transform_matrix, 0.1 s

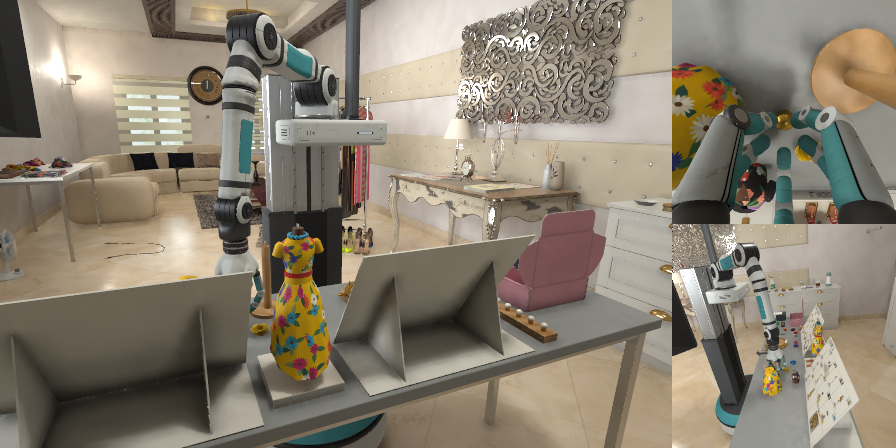R 389 -319 52, 0 0 -100, 82 58 0, 35, tips 0 -25 146, 24 -8 147, 15 20 146, -15 21 146, -24 -8 147. Base. Camera 1306 -432 493, -90 37 -24, 38 93 1
matrix: -0.579 0.815 -0.001 0.389 0.815 0.579 -0.002 -0.319 -0.002 -0.002 -1.000 0.052; gripper: 0.035; thumb: 0.000 -0.025 0.146; index: 0.024 -0.008 0.147; middle: 0.015 0.020 0.146; ring: -0.015 0.021 0.146; little: -0.024 -0.008 0.147
base: 0.000 0.000 0.000

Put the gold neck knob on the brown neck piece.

matrix: -0.579 0.815 0.001 0.389 0.815 0.579 -0.004 -0.319 -0.004 -0.002 -1.000 0.030; middle: 0.015 0.021 0.146; ring: -0.015 0.021 0.147; little: -0.024 -0.007 0.146
